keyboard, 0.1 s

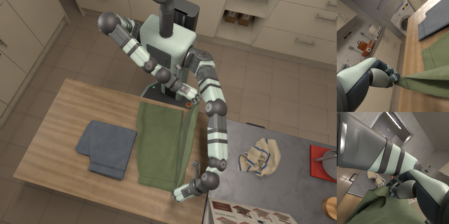R 156 852 418, 46 88 -8, 72 -43 -54, 0, tips 12 46 100, 20 50 107, 4 33 99, -11 39 102. L 70 966 5, -12 99 -7, 89 14 43, 0, tips 12 -40 102, 18 -44 106, 4 -42 105, -10 -38 102. Base. Camera 1142, 3 93 38, 100 -3 0

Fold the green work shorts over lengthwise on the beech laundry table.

-
